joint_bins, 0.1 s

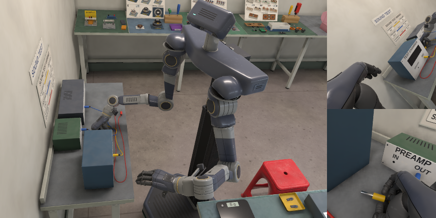R joints 48 7 -22 75 44 -60 -32, 472 -259 -4, 0 42 -91, 100 0 0, 10, tips 18 29 107, 18 65 108, 6 44 74, -10 40 66, -22 39 59. L joints 85 32 -49 97 88 -93 -61, 420 312 256, 27 -34 -90, -56 71 -44, 96, tips 15 12 123, 21 -106 124, 4 -106 125, -13 -107 122, -28 -104 102. Torso joints 683. Base. Camera 765 918 1198, -39 -68 -62, -89 44 9

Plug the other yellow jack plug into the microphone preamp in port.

128 128 128 128 128 128 128 12 128 128 128 128 128 128 128 128 128 128 128 128 128 128 128 128 128 128 128 128 128 128 255 128 128 128 128 128 128 128 128 128 128 128 128 128 128 128 128 128 128 128
